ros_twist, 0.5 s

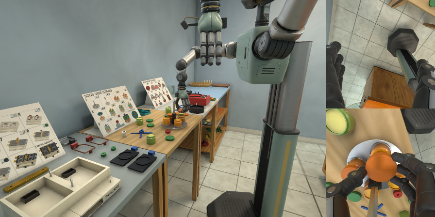R 477 -156 113, 0 0 -100, -74 67 0, 49, tips 0 -32 144, 23 27 146, 0 34 146, -23 23 146. L 367 425 461, 0 0 -100, 0 -100 0, 126, tips 0 76 145, 23 -74 147, 0 -74 147, -23 -74 147. Base. Camera 436 1074 466, 14 -95 -27, -99 -14 -2

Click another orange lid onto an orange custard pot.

right_twist: {linear: {x: 0.003, y: 0.004, z: 0.001}, angular: {x: 0.00, y: -0.01, z: -0.01}}
right_gripper: {position: 0.034}
right_thumb: {thumb_x: 0.000, thumb_y: 0.000, thumb_z: 0.000}
right_index: {index_x: 0.000, index_y: 0.000, index_z: 0.000}
right_middle: {middle_x: 0.000, middle_y: 0.000, middle_z: 0.000}
right_ring: {ring_x: 0.000, ring_y: 0.000, ring_z: 0.000}
left_twist: {linear: {x: -0.001, y: -0.002, z: 0.001}, angular: {x: 0.00, y: 0.00, z: 0.00}}
left_gripper: {position: 0.126}
left_thumb: {thumb_x: 0.000, thumb_y: 0.000, thumb_z: 0.000}
left_index: {index_x: 0.000, index_y: 0.000, index_z: 0.000}
left_middle: {middle_x: 0.000, middle_y: 0.000, middle_z: 0.000}
left_ring: {ring_x: 0.000, ring_y: 0.000, ring_z: 0.000}
cmd_vel: {linear: {x: 0.000, y: 0.000}, angular: {z: 0.000}}
